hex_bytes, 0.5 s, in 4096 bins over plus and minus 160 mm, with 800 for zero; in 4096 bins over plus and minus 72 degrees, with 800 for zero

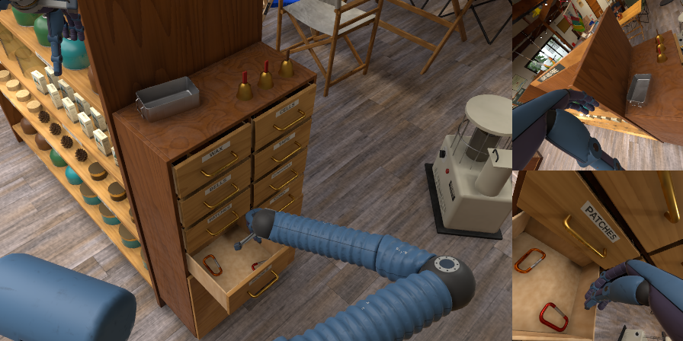R 32 1243 872, 14 99 6, -36 -1 93, 0, tips 15 37 144, 23 47 142, 6 47 142, -11 47 138. L -390 556 864, 0 100 0, -3 0 -100, 116, tips 15 27 139, 23 -111 142, 6 -111 142, -10 -112 137. Camera 1402, 1 73 69, 100 -2 0

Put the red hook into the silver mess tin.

84E7E789B7EE81B620C757FD74E80A80689C80380089A8008038977FB800800800800800800000800800800800800800800800800800800800
